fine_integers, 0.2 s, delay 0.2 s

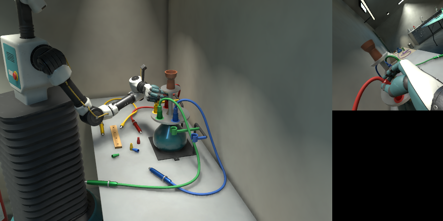R 461 -472 260, 48 -86 -16, -84 -51 20, 11, tips 17 33 125, 23 58 127, 4 59 126, -10 43 56, -22 42 51. Base. Camera -618 -1548 922, 63 63 -44, 71 -70 1
46146,-47241,26034,17621,-8106,13381,1093,1740,3285,12464,2321,5827,12662,425,5928,12602,-1039,4275,5577,-2185,4191,5070,0,0,0

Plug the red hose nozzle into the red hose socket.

45995,-46840,23871,17623,-8120,13376,0,2140,7885,9764,1821,3127,11262,425,3528,11202,-1061,4308,5563,-2132,4164,5113,5,3,0
